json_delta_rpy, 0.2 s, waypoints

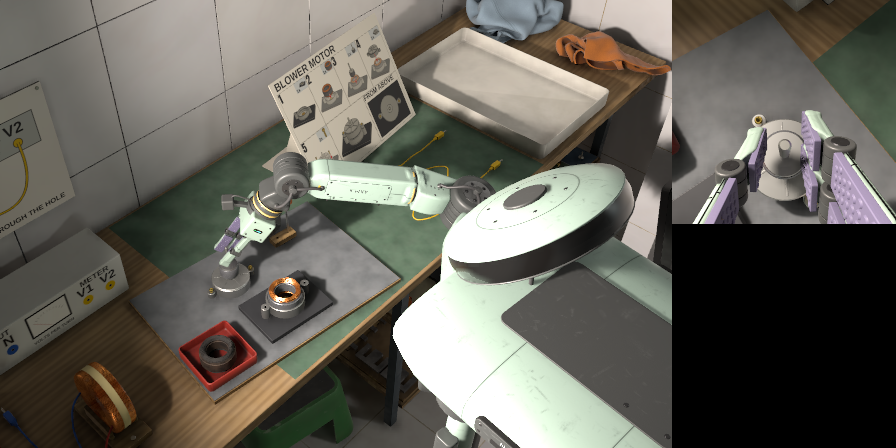R 758 109 962, 33 47 -82, 82 -58 0, 25. Base. Camera -247 676 2148, 54 -47 -70, -65 -76 0

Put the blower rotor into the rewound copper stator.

{"arm": {"rotation": {"roll": -0.1, "pitch": 0.3, "yaw": -0.1}, "grip": 0.00}, "base": {"forward": 0.3, "left": 0.4, "turn_left": 0.0}}
